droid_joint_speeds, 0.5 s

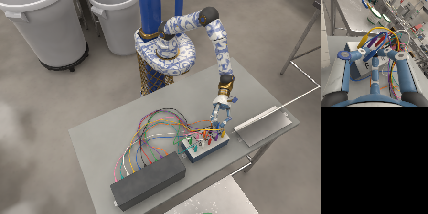R joints -22 46 -12 101 -104 52 -126, 692 -69 1001, 67 -68 -28, -69 -72 10, 19, tips 0 -21 146, 13 9 144, -12 9 144. Torso joints 554. Base. Camera 1080 -560 2007, -51 24 -83, 47 88 -4

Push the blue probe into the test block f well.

[-0.05, -0.11, 0.01, 0.09, 0.05, 0.04, -0.04, 0.80, 0.000, -0.004, 0.002, 0.008, 0.003, 0.003, -0.007, 0.002, 0.002, 0.000, 0.000, 0.000, 0.000]
